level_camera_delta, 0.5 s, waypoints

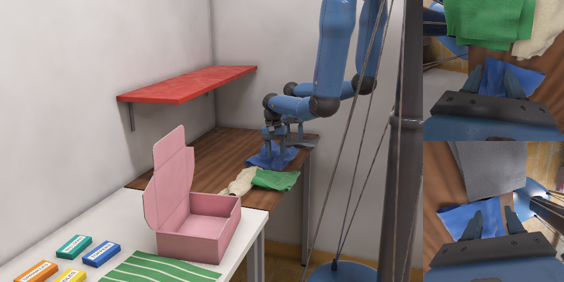R 362 576 1786, 7 100 -3, 91 -7 -42, 49. L 241 577 1561, 7 100 -3, -90 7 42, 49. Base. Camera 642, -1 31 95, 100 5 0

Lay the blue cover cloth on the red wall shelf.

R489477473504552512504 L483477541503551500503 B500500500
